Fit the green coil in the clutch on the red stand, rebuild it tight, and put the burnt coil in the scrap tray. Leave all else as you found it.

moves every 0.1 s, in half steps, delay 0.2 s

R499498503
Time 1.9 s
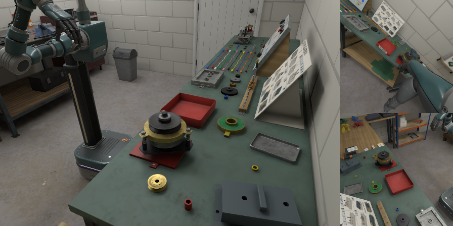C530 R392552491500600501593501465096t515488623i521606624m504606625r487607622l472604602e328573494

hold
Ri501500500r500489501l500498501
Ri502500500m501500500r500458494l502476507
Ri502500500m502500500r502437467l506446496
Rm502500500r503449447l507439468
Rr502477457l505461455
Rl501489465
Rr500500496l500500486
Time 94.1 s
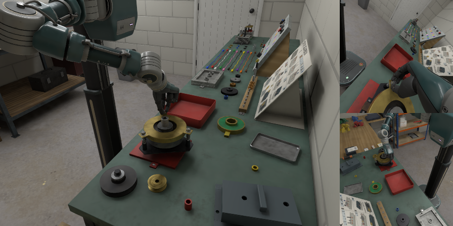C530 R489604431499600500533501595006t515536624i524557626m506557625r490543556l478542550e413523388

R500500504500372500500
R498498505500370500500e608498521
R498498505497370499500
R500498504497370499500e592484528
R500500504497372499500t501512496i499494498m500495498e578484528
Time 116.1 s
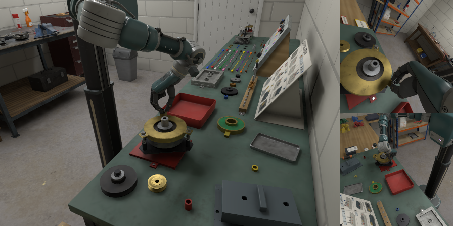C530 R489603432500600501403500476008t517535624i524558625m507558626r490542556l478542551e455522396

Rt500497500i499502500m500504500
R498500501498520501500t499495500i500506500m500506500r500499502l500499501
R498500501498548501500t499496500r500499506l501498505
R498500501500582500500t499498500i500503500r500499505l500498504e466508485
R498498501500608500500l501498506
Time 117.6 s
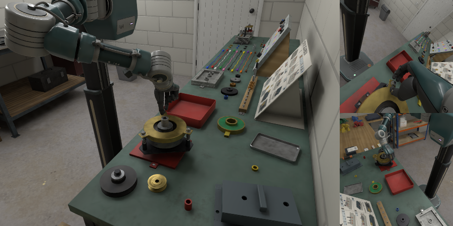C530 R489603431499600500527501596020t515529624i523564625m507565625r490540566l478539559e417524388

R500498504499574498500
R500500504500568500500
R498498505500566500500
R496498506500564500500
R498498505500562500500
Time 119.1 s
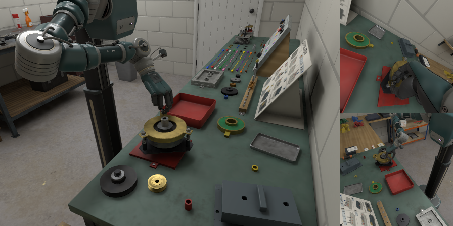C530 R489603432501600501559500419012t516533624i523560626m507559626r490540566l478539559e415540391

R496500506499564503500t500499500i500494500e580478503
R497500504499536503500t500503499i499497499m499495498
Rt501508497i498495497m499491497r500500498l500500498
Rm499492498r500500497l501500497
Rt501510497i499495498
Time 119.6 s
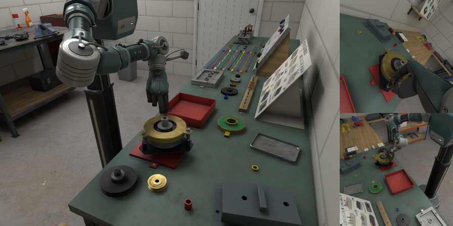C530 R489603432501600500503500400007t515534624i524556626m506558626r490540566l478539559e436546394

R498500505t500511497i499494498m500492497r500500497l501501497
R498498505501476502500t499511497r500500497e487480491
R500498504500446500500t499510497l501501498
R499498503500412500500t498508497r500500497l500500498
R499498503500388500500t498506498i499496499m500494497l500500498
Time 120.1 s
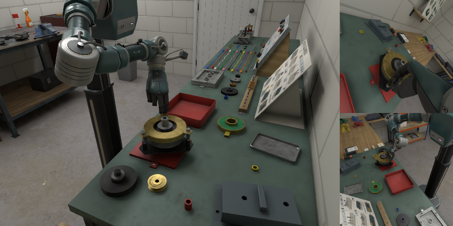C530 R489603432500600501513501401005t517537624i524556625m506557627r490540561l479540555e436545394

R499498503500374500500t498505498r500501497e363426480
R497496504499370498500t498506498l500501499
R498496505501382497500t498507498l500501499
R498498505501400497500t498508498m499493497r500501499l500501499
R498498505502412499500i499495498r500501499l500501499
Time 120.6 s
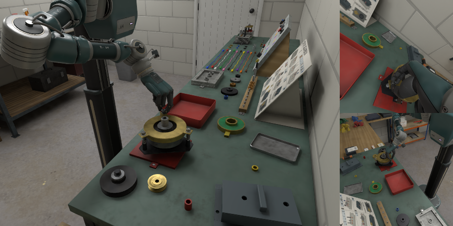C530 R489603432499600500590501456006t515536624i524556626m507557626r490541558l479541552e411531389

R500498504502420499500
R499498503502428499500t500507498m500492496r499501499
R499498503501434497500
R499498503499436498500
R499498503499436498500i499498499r500501499e517490494
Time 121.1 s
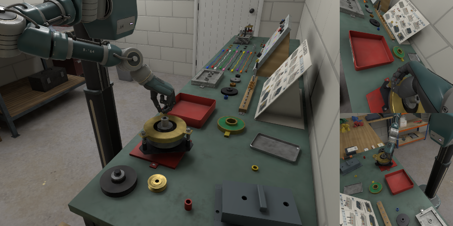C530 R488603432499600500597501525005t514536624i524555625m506557626r490542557l478542551e398524391

R499498503500434500500
R499498503500432500500
R500498504500430500500
R500498504500414500500
R500498504502394499500
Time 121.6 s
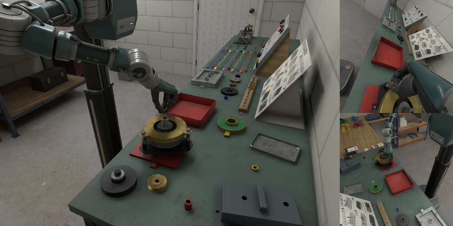C530 R489603431499600500569501573005t515536624i524556625m506557626r490543556l478542551e402522390

R500498504502380499500
R500498504502374499500e611510499
R500498504499370498500
R500498504499370498500
R500500504498370501500e607500519
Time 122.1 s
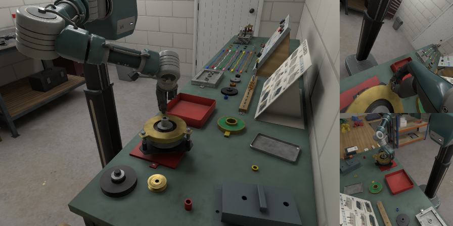C530 R489603431500600501481499598005t515536624i524555625m506556626r490543556l478542551e422525388

R500500504498372501500
R500498504497370499500e590480525
R498500505499372498500
R498498505497384499500
R497500504498402501500e539490516
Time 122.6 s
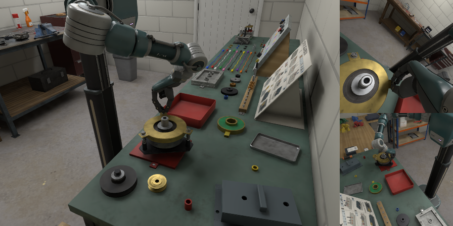C530 R489603432500600501404500526005t515536624i524556625m506556626r490543556l478542551e447525393

R497494504500436500500
R497488504499470498500
R499480503t498507498
R499470503i499497500
R501474502
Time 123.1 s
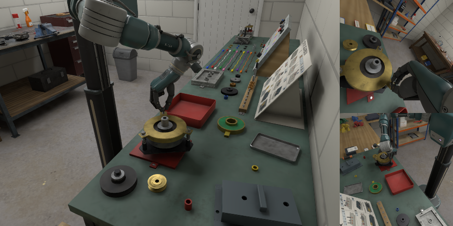C530 R489601432499600501405500468005t515536624i524556625m506556626r490543556l478542551e456522396

R499486503
hold
hold
R513490500499518503500
R531482500499538503500
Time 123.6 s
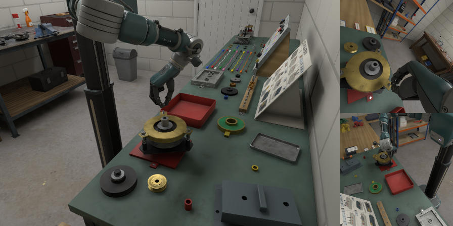C530 R489597432500600500405500468005t514536624i524555626m506556626r490543556l478542551e455520396

R559476498499564503500e523496511
R578480500499584503500e529498515
R597486497499598503500t501509497
R604494498501604502500
R603504496501606502500m500492496
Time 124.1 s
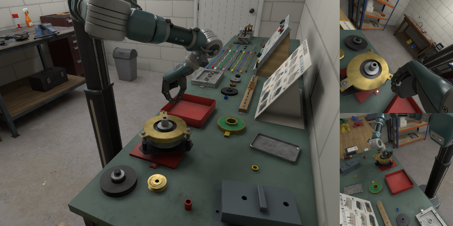C530 R502593431497600500401497516005t514536624i524555626m506556626r490543556l478542551e459519398

R597514497500606500500e520524514
R581532498500606500500e505526506
R566548499500606500500e489532496
R546572498502606499500e463542484
R530590498501604497500e452548479
